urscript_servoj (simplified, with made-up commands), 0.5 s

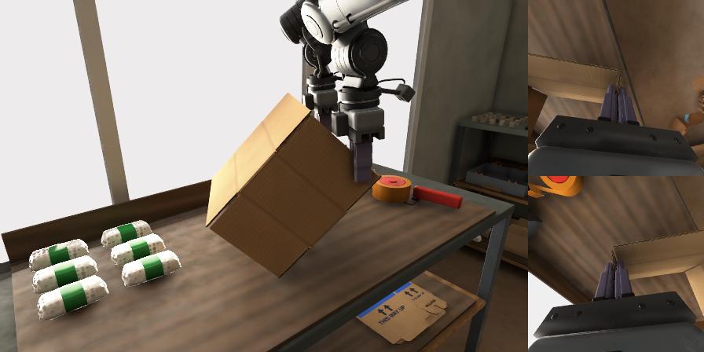R joints 53 39 -89 112 -81 -30 160, 297 -160 1099, -9 -1 -100, -1 100 0, 7. L joints 53 29 -89 108 -84 -31 168, 294 102 1101, -9 0 -100, -1 100 0, 7. Torso joints 764. Base. Camera 512 688 1325, -7 -93 -35, -100 8 -3
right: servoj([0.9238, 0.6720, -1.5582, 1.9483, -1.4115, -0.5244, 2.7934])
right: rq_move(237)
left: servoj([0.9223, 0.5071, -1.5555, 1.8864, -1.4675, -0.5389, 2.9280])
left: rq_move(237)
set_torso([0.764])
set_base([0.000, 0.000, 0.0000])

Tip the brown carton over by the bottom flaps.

right: servoj([1.3078, 0.5315, -1.8604, 1.6543, -1.4643, 0.2179, 2.5871])
right: rq_move(255)
left: servoj([1.1735, 0.3891, -1.6877, 1.6521, -1.4533, 0.1628, 2.9197])
left: rq_move(255)
set_base([0.000, 0.000, -0.0001])
